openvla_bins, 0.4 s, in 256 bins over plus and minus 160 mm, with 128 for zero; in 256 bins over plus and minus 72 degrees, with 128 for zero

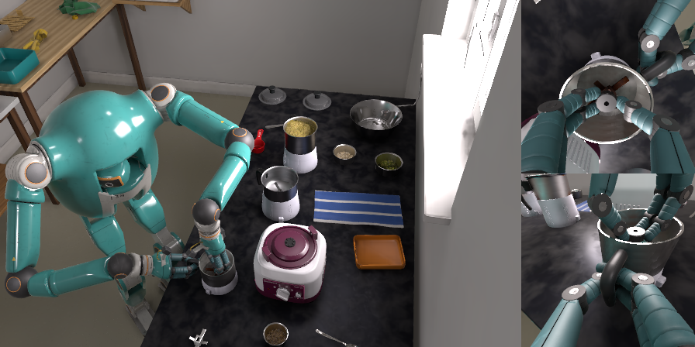R -196 283 1460, 89 8 45, 29 65 -70, 0, tips 0 9 140, 12 -7 143, -12 -6 144. L -133 272 1419, 6 72 69, -61 -52 60, 18, tips 0 18 145, 12 -18 146, -12 -18 146. Base. Camera 1244, -6 -73 -69

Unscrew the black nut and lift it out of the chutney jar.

128 128 128 128 128 128 0 128 128 128 128 128 128 128 128 128 127 129 127 124 67 70 7 128 128 128 128 128 128 128 128 128 128 128 128
